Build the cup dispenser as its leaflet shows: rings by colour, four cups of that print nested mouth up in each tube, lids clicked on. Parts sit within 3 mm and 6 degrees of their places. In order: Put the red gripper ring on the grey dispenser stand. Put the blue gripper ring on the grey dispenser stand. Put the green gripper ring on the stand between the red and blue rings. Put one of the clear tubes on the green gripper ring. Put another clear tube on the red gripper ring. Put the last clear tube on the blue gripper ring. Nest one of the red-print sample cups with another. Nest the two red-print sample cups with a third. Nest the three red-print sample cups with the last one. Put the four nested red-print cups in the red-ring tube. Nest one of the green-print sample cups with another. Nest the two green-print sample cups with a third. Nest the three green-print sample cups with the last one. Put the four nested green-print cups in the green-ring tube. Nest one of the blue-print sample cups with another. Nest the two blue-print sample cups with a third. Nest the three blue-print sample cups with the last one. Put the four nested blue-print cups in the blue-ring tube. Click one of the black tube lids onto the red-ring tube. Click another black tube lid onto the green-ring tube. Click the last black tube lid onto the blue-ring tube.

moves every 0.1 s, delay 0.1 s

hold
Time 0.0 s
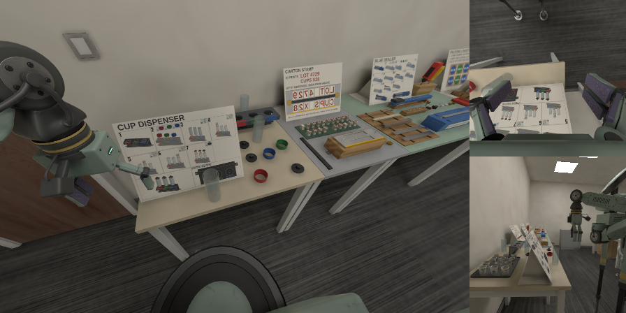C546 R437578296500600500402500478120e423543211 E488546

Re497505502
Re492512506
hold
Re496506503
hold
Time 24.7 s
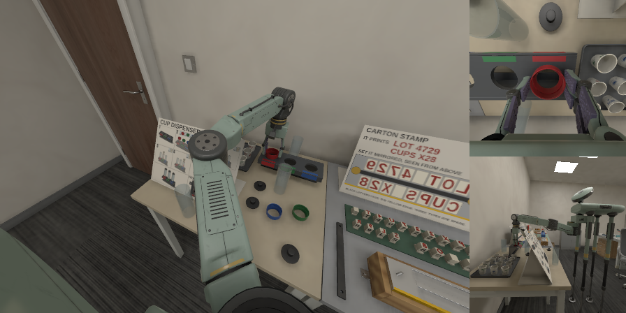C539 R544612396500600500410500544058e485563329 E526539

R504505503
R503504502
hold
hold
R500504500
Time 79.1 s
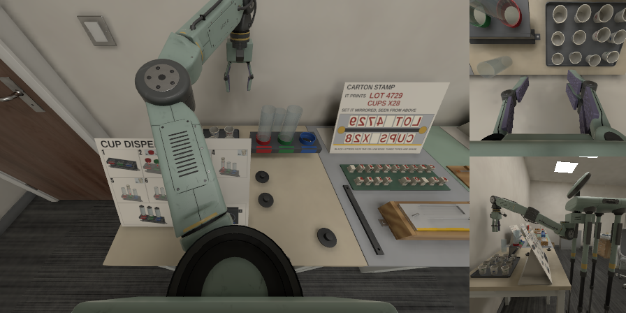C550 R507575402500600500400500499069e468541323 E500550

R549516506e529508513
R548515506e531508512
R548514506e534508511
R548515506e536509510
R549516506e539509509
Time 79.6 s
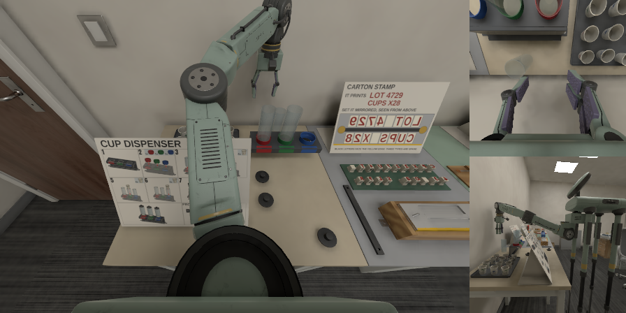C550 R533583405500600500400500499069e485545331 E500550

R546517506e540510507
R538519505e532511505
R527519503
R517517502
R508512501
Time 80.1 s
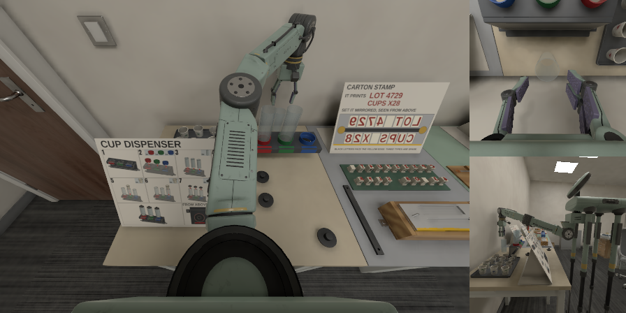C550 R553593408500600500400500500069e504551334 E500550

R502506501
R500502500
hold
hold
hold
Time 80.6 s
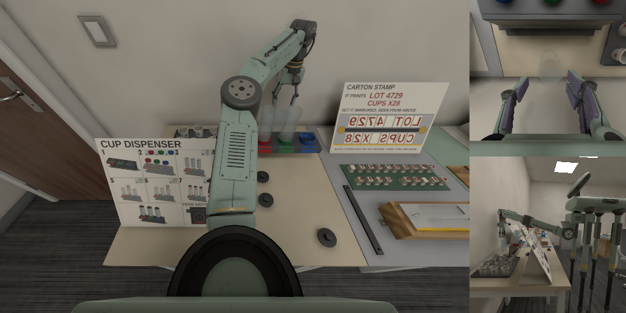C550 R554596408500600500400500499069e504553335 E500550

Re501496499
Re502489497
Re503484495
Re504485495
Re505486495
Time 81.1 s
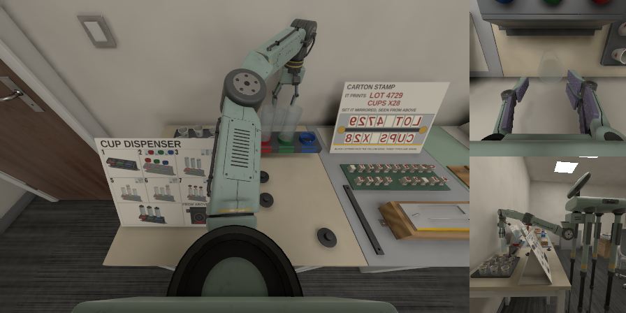C550 R554595408500600500400500499069e505549333 E500550

Re506486495
R501500500e507486495
Re507488495
Re508488494
Re509488494
